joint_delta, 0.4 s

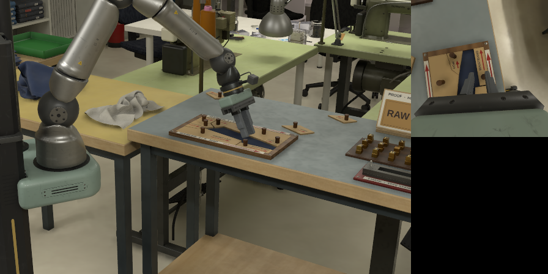R joints 15 23 -2 108 -33 35 71, 543 -223 53, 20 -39 -90, -89 -45 0, 24. Torso joints 454. Base. Camera -418 -1799 768, 43 82 -37, 89 -45 2

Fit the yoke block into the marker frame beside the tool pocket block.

R573561628382534496248506
